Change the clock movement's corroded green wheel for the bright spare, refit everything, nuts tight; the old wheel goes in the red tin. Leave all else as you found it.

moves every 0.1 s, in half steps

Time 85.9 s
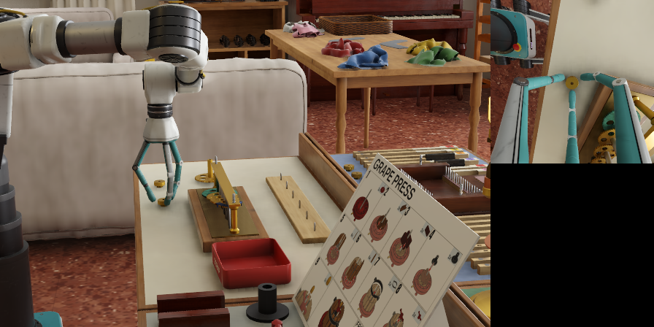C515 R449649725499600500599501489038t500475699i522513700m478513700e465541645

R498440499498498499500t500497501i502501500m497501500
R506416496498496499500t500491501i507504500m493504500e488454476
R516398487498494499500t500486500i512506500m488507500e481446460
R536396467500490500500t500484500i514508500m486508500e470450435
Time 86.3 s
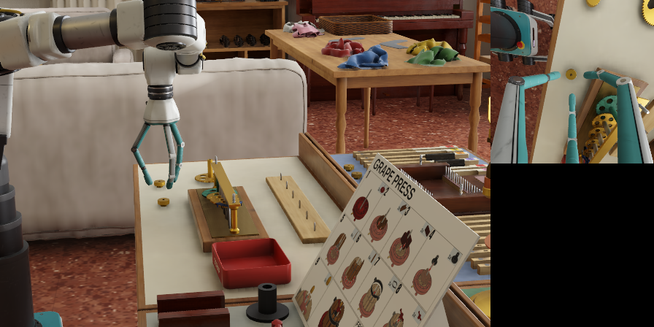C515 R450636724500600500600500491061t500462700i532518700m468518700e463535642

R560402446500486500500t500484500i515508500m485509500
R579414430500482500500t500489500i510506500
R589424419500480500500
R593430414499480502500
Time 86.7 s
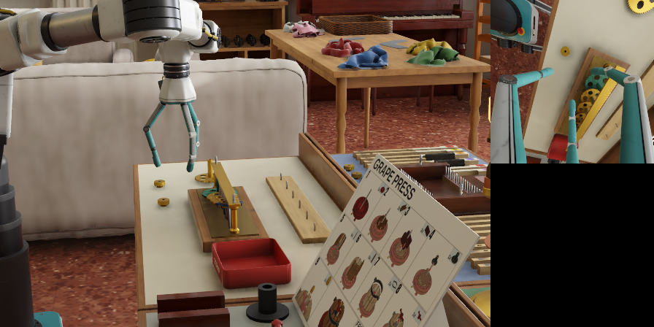C515 R462623713500600500600500501089t500449700i544525700m456525700e457530628

R598432414500480500500e452492419
R595434415498482499500
R592438418498482499500
R580448426498486499500
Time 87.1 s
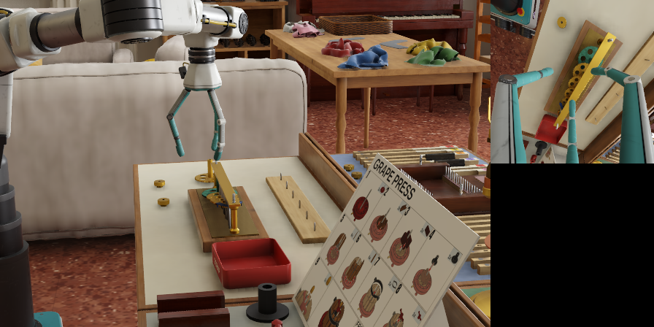C515 R477613699499600500599501511089t500449700i544525700m456525700e449529617

R566460440498490499500
R546482458498494499500
R526502476498496499500
R513512490
